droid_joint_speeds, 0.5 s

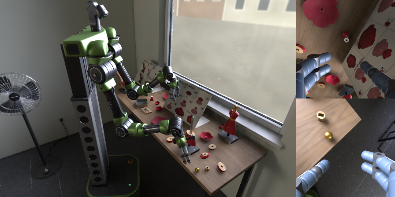R joints 28 11 105 24 -104 72, 537 -448 917, 26 -40 -88, -19 -91 36, 56, tips 0 -37 146, 12 36 146, -12 36 146. L joints -23 21 113 -37 -107 -123, 567 79 1034, 13 -11 -99, 64 77 0, 52, tips 0 35 146, 12 -34 147, -12 -34 147. Torso joints 643. Base. Camera 287 -1177 1737, 4 87 -49, 100 -6 -2

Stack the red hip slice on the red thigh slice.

[-0.27, -0.29, 0.26, -0.43, -0.13, -1.24, 0.56, 0.000, 0.000, 0.000, 0.000, 0.000, 0.000, 0.000, 0.000, 0.000, 0.00, 0.00, 0.00, 0.00, 0.00, 0.00, 0.60, 0.000, 0.000, 0.000, 0.000, 0.000, 0.000, 0.000, 0.000, 0.000, 0.000, 0.000, 0.000, 0.000]
